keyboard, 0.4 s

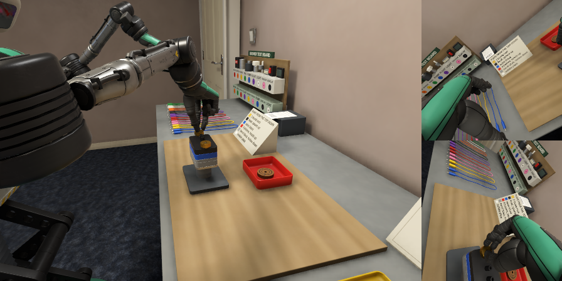R -41 210 606, 1 100 -1, 38 0 93, 6, tips 14 38 124, 24 58 126, 6 61 126, -10 40 66, -22 39 59. L -172 97 845, 0 100 0, -98 0 -22, 96, tips 15 12 123, 21 -106 124, 4 -106 125, -12 -107 122, -28 -104 102. Camera 1165, -1 39 92, 100 3 0

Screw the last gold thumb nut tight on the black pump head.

R> d1 e45 z2 thumb 2 -2 1 middle 0 -2 0
